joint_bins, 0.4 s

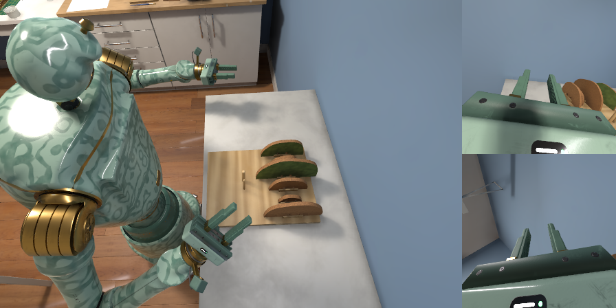R joints -7 28 4 141 -45 5 -57, 432 -226 351, 76 39 52, 65 -47 -60, 36. L joints -27 36 28 126 -63 12 -78, 442 398 218, 97 -22 10, -22 -97 -1, 36. Torso joints 309. Base. Camera 430 -378 855, -2 52 -85, 100 -4 -4

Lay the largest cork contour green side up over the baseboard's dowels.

207 203 32 136 217 1 138 83 113 192 79 146 171 14 153 84 128 128 128 128
